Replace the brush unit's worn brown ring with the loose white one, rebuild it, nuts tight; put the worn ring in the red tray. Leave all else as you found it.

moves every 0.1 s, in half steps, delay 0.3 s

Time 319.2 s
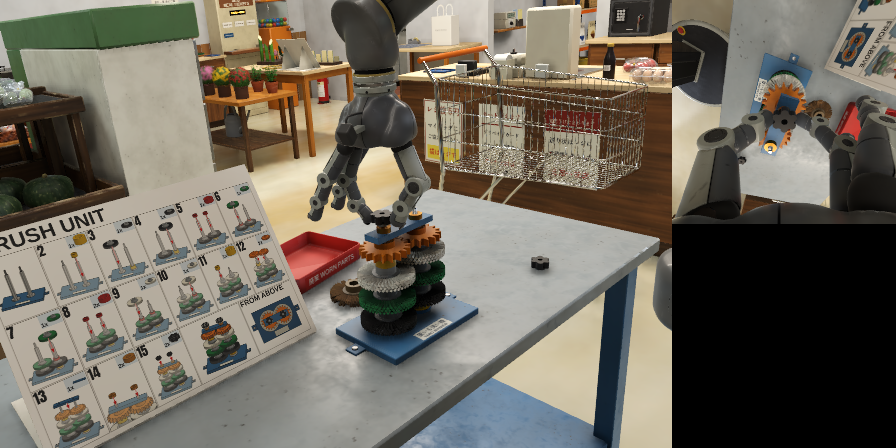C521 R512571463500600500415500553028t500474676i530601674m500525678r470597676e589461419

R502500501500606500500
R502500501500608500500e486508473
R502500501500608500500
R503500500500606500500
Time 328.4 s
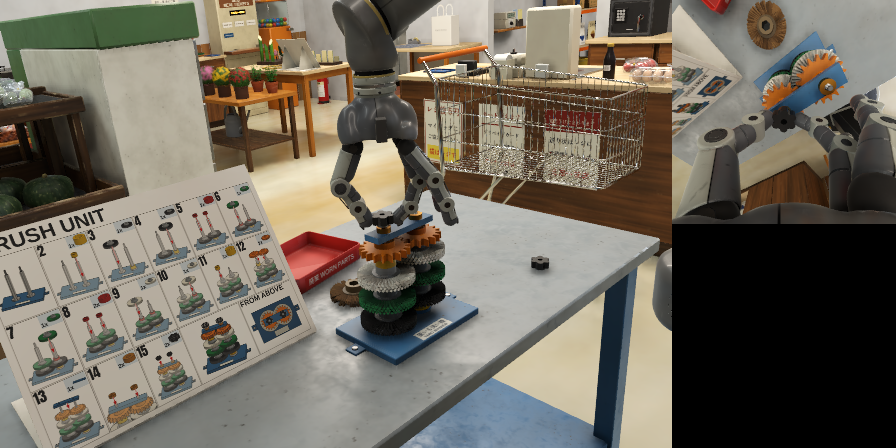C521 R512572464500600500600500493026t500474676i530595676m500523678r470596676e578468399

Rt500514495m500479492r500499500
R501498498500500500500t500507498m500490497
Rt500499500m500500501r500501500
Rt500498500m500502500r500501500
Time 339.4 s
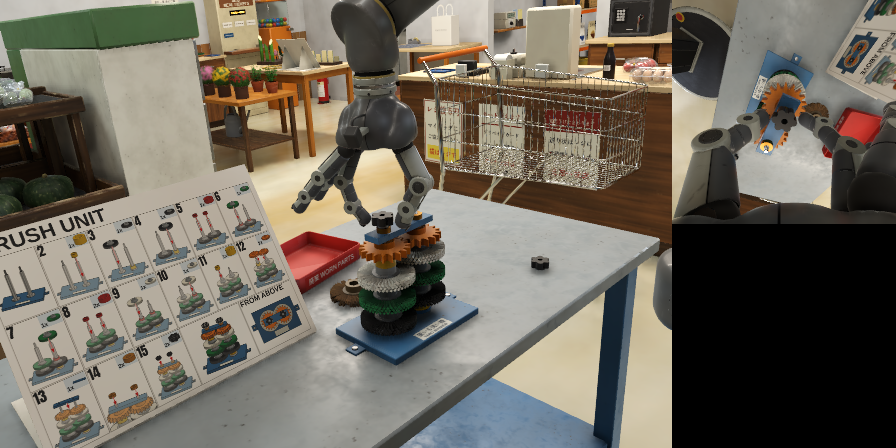C521 R512572464500600500406500535040t500467676i530625657m500531678r470625657e590461420

R500500500498398499500e502500510
R502500501500400500500
R500500500500400500500
R502498501500402500500
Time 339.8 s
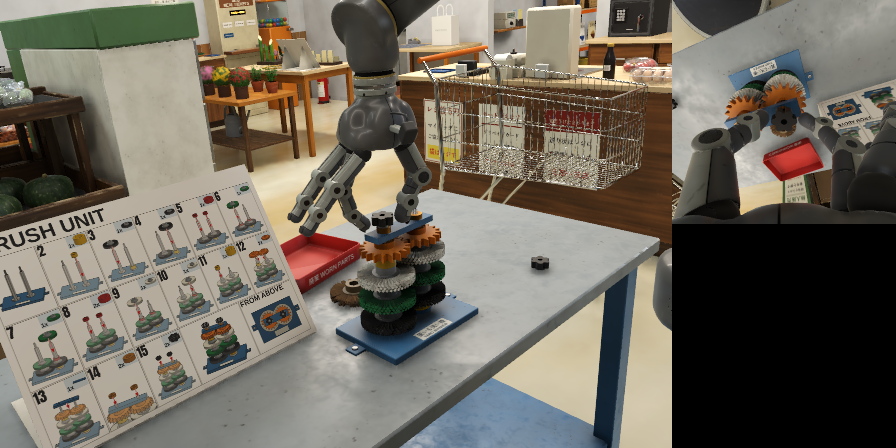C521 R512572463500600500409500458040t500467676i530625657m500531678r470625657e592460424

R500500500500402500500
R500500500500402500500
R500500500500402500500
R500500500500402500500
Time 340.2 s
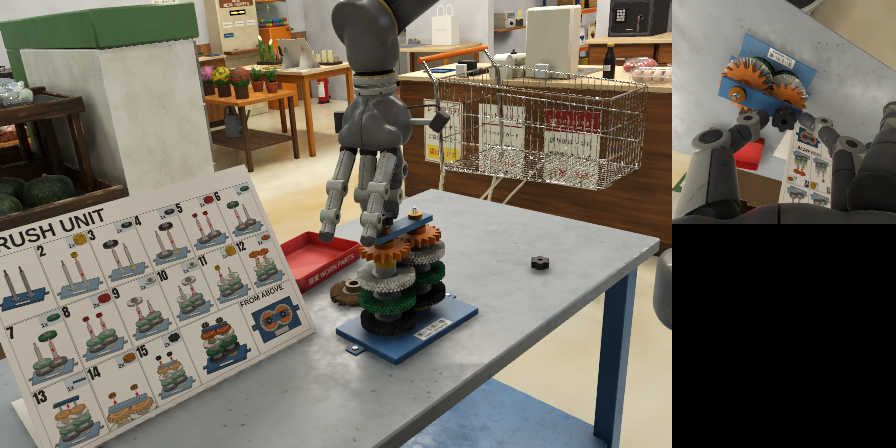C521 R512572464500600500464500407040t500467676i530625657m500531678r470625657e593460427

R500500500500402500500
R500500500500424500500e501502506
R500500500500464500500
hold
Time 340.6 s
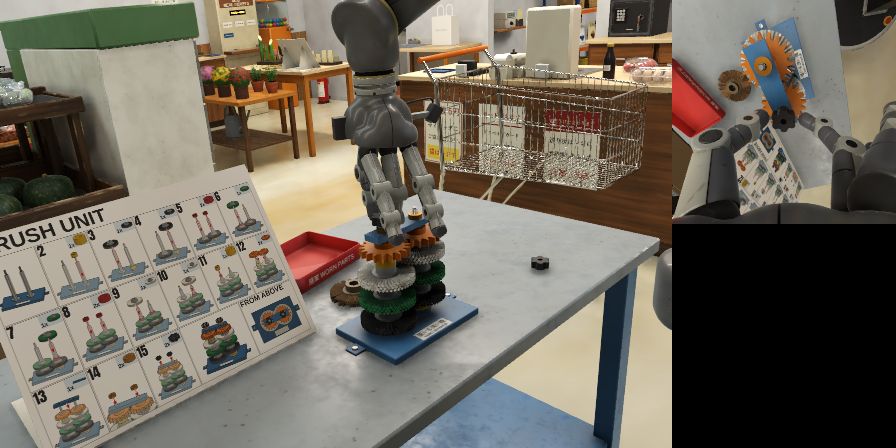C521 R512572463500600500539500408040t500467676i530625657m500531678r470625657e594460430

hold
hold
Rt500506500m500491500
Rm500489500
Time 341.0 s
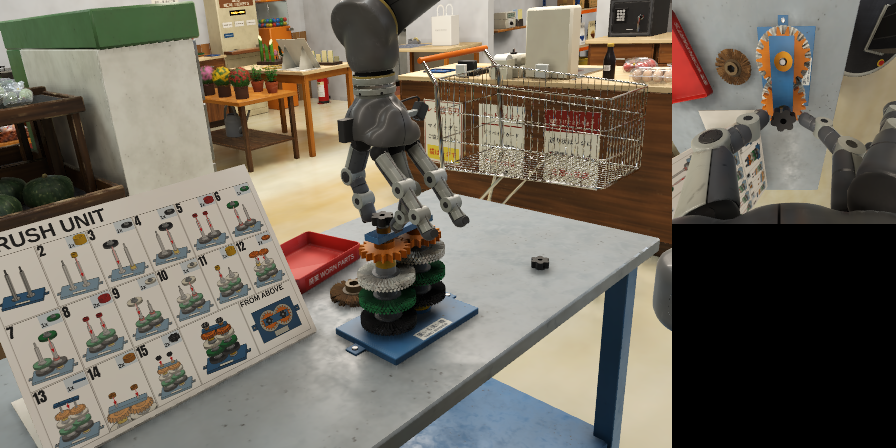C521 R512572463500600500561500421040t500467676i530625657m500531678r470625657e595460431

Rt500506500m500495500
Rt500506500
Rt500506498i500499501m500490497r500499501
Rt500517494i500494505m500472489r500495504
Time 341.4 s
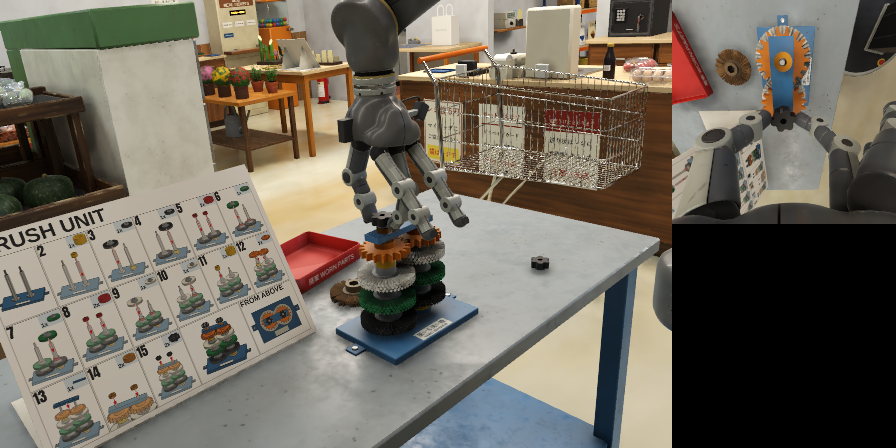C521 R512572463500600500561500421030t500471676i530625657m500524679r470625657e595460431

Rt500526488i500493506m500458479r500493506
Rt500527488i500492506m500458478r500492506
Rt500526489i500492506m500460480r500492506
Rt500525490i500492506m500462481r500492506
Rt500524490i500492505m500462482r500492505
Ri500492505m500463482r500492505
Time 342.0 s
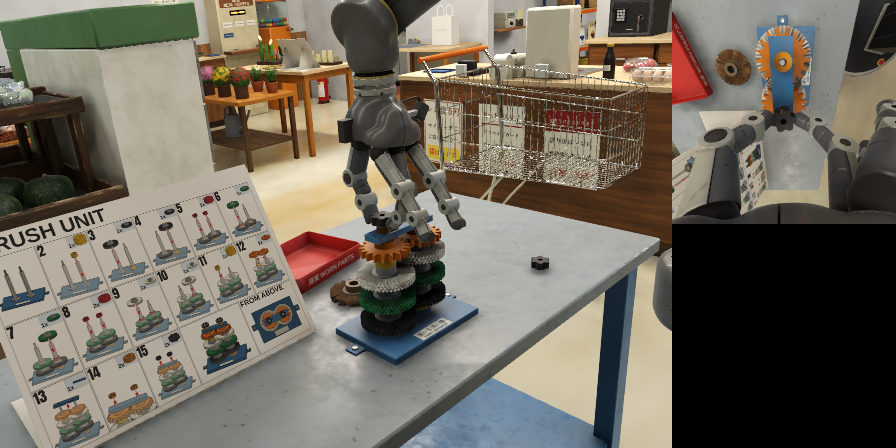C521 R512572463500600500561500421025t500474676i530618662m500522678r470619662e595460431

R502498501500522500500i500492505r500492505
R502498501500564500500t500523491i500492505m500464483r500493504
R500498500500592500500i500492505r500493504
R500498500500598500500i500491504r500493504
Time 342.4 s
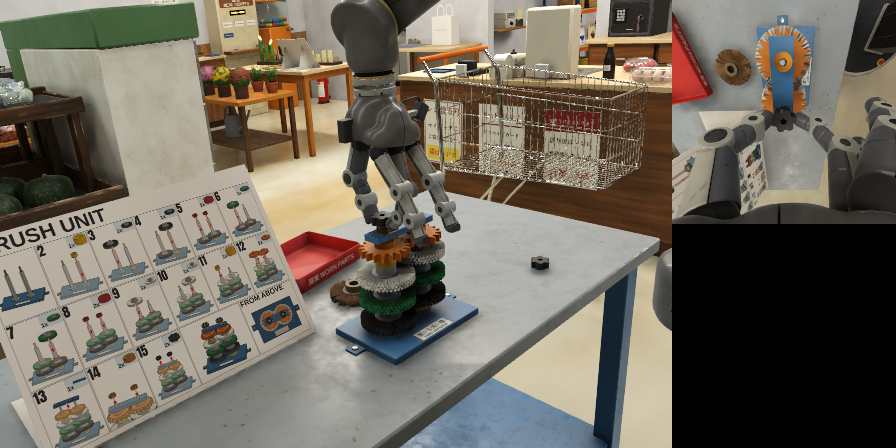C521 R512572463500600500561500421025t500474676i530608669m500522678r470609668e595460431

R502498501500600500500
R502498501501600498500r500494503
R502498501501600498500i500498501
R502498501502598501500e492500478
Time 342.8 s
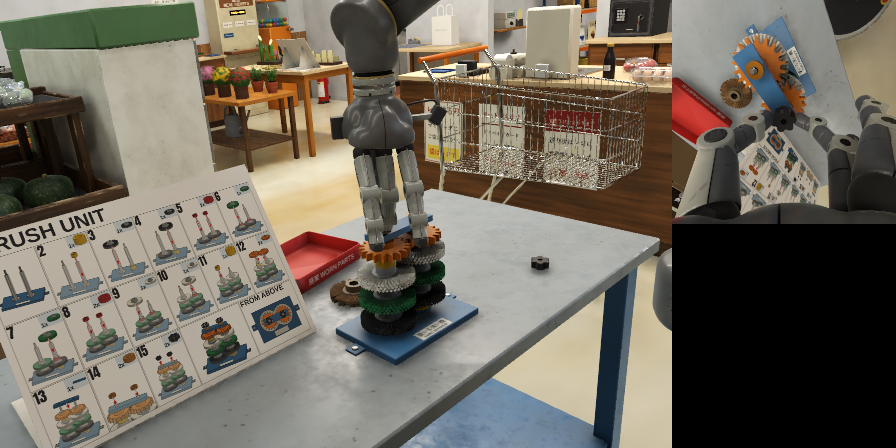C521 R511572463500600499505499400025t500474676i530599674m500523678r470601673e594460429

R502498501502598501500
R502498501500600500500
R502498501500604500500
R503498500501604498500
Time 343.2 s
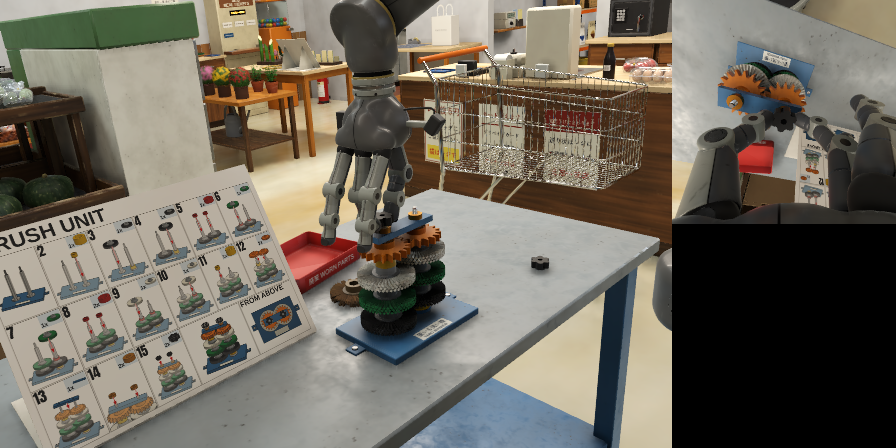C521 R511572463500600500434500425025t500474676i530595676m500523678r470595676e592460426

R503498500501604498500
R503498500500604500500
R503498500500604500500
R503498500500604500500e488504477
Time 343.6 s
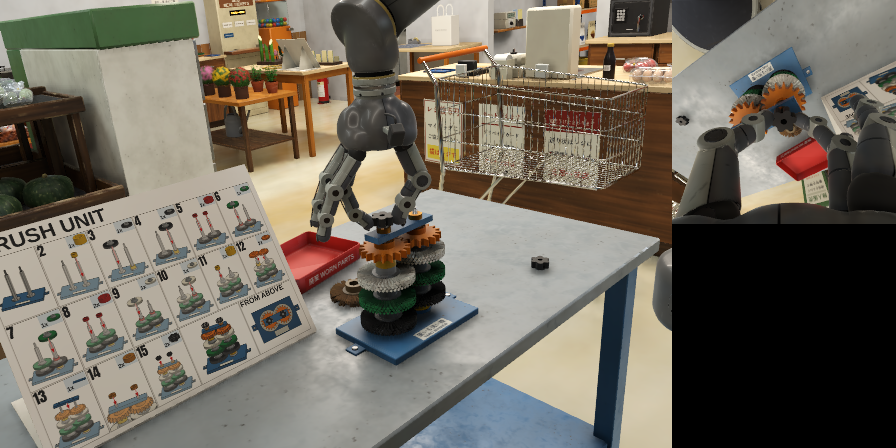C521 R511572464500600500400500493025t500474676i530594676m500523678r470595676e591461422

R503498500500604500500
R501498498500604500500
R501498498498604499500
R501498498500604500500
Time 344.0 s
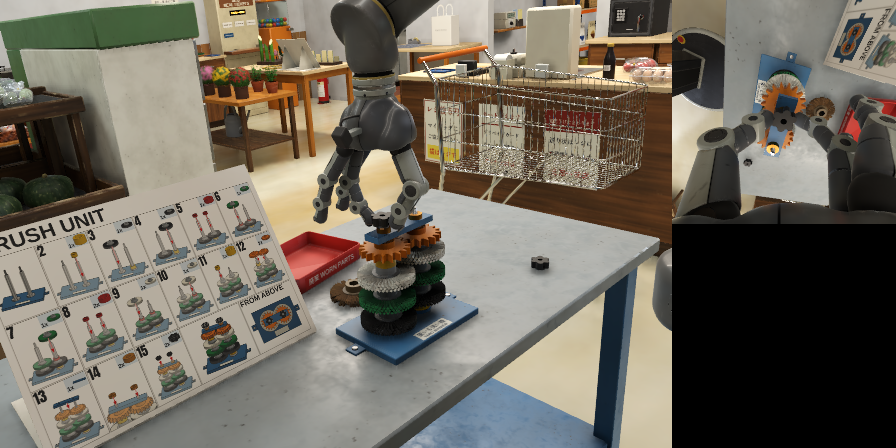C521 R511572464500600500426500567025t500474676i530594676m500523678r470595676e589461418

R501498498500604500500
R501498498500604500500e484508472
R500498500500606500500
R501498498500608500500
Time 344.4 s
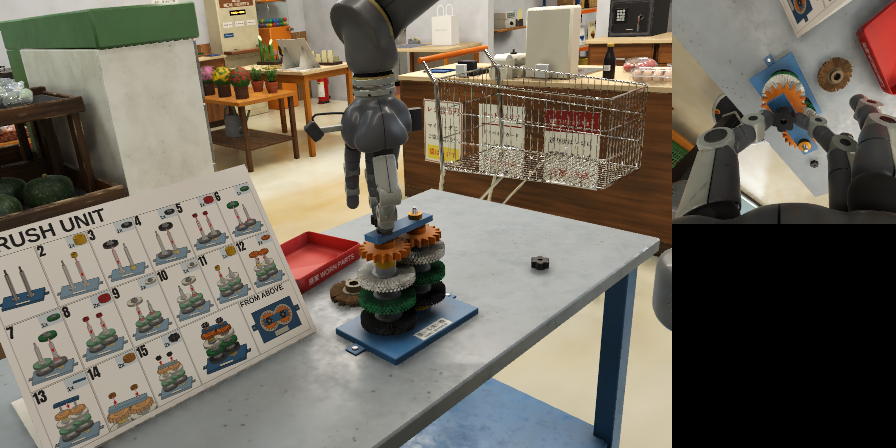C521 R511572464500600500497500600025t500474676i530594676m500523678r470595676e587462414

R500498500500608500500
R500498500500606500500
R500498500500598500500e479516465
R500498500500590500500
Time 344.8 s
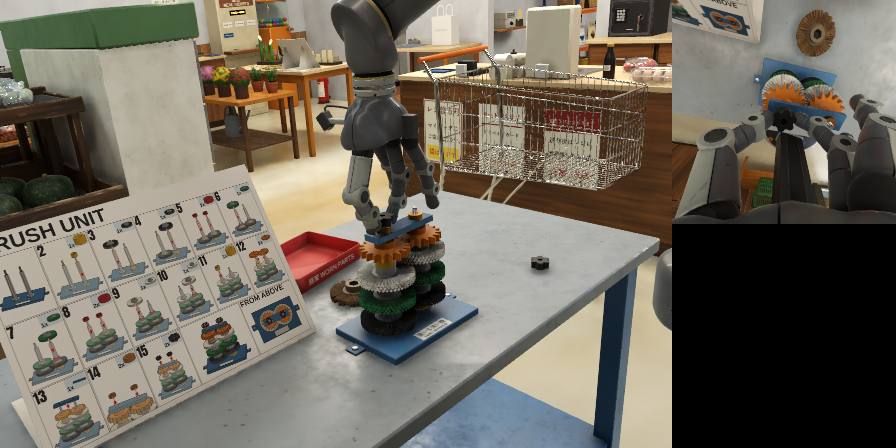C521 R512572464500600500571500571025t500474676i530594676m500523678r470595676e583464408

R500498500500588500500
R500498500500584500500
R500498500500572500500
R500498500502556501500
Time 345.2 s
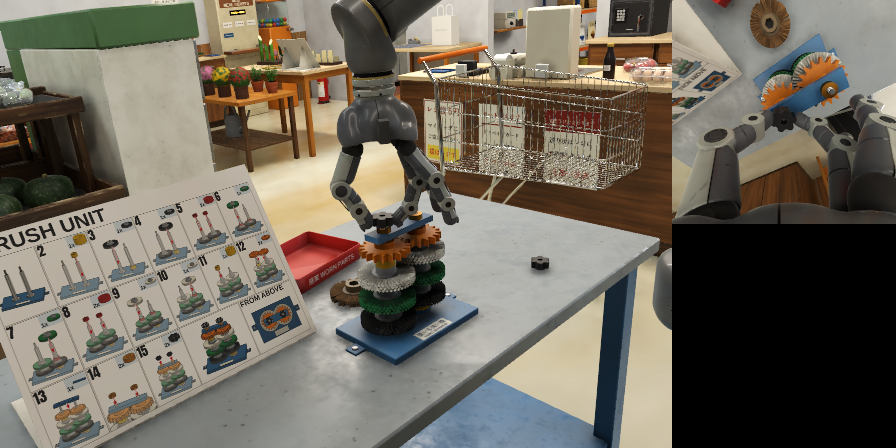C521 R512572464500600500599500511025t500474676i530594676m500523678r470595676e579467401

R500498500502532501500
hold
hold
Rt500516494m500474489
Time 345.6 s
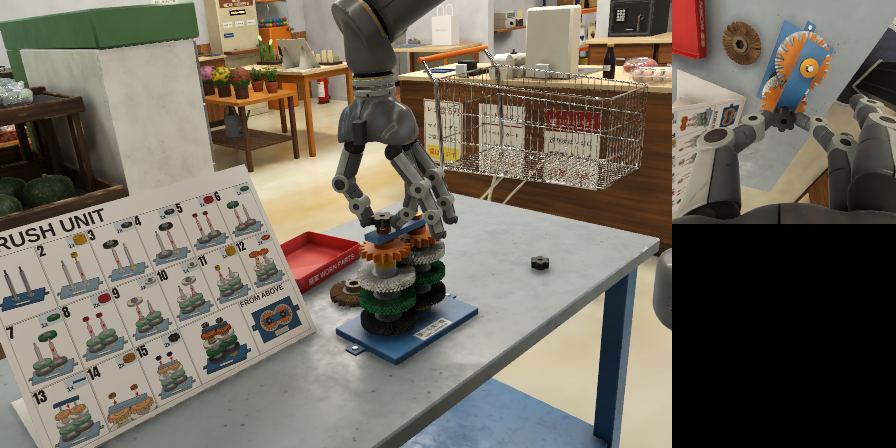C521 R511572463500600500589500455026t500474676i530594676m500523678r470595676e575471395

Rt500505499m500492498
Rt500499500m500501500
Rt500498500m500502500
Rt500497500m500502500
Rt500496500i500502499m500504500r500502499
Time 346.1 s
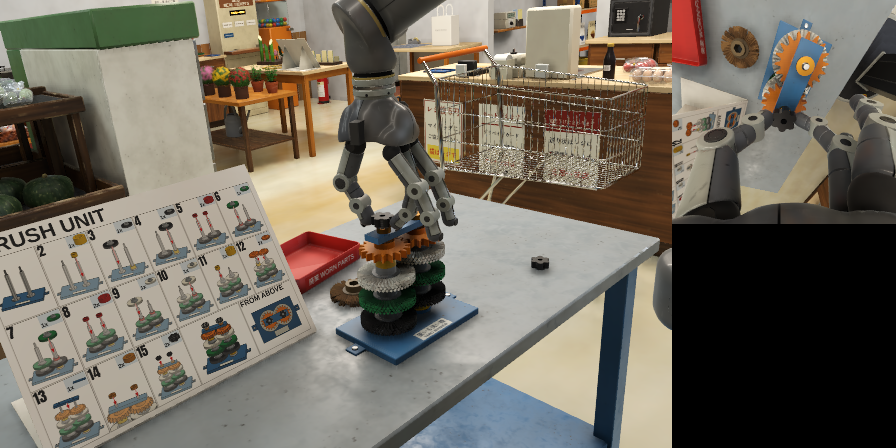C521 R511572463500600500586500449027t500474676i530594676m500524678r470595676e575471395

Rt500493499i500515492m500506499r500514492
Rt500496499i500517491r500520489
Ri500517490r500518489
Rt500499500i500515490m500501500r500513491
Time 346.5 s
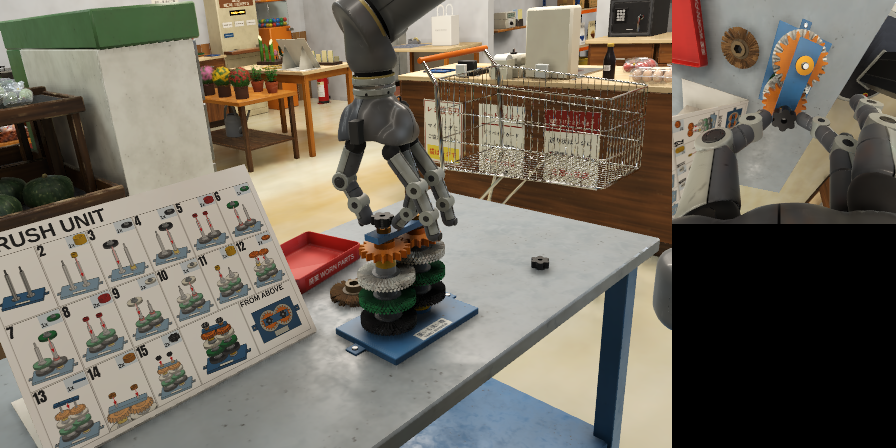C521 R511572463500600500585500447033t500471676i530594676m500527679r470595676e575471394

R502494501i500513490r500511491
R503466503i500510492
R511442506500492500500i500506495r500506496
R538440520500470500500r500503498
